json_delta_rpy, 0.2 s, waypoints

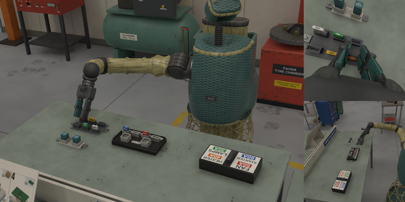R 616 -573 53, 58 -6 -81, -10 -99 0, 28. Base. Camera 2070 420 1049, -81 -34 -48, -35 93 -5

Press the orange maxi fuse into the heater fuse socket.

{"arm": {"position": {"x": 0.1, "y": -0.5, "z": 5.0}, "rotation": {"roll": -0.2, "pitch": 0.0, "yaw": 0.0}, "grip": 0.00}, "base": {"forward": -0.1, "left": 0.0, "turn_left": 0.0}}
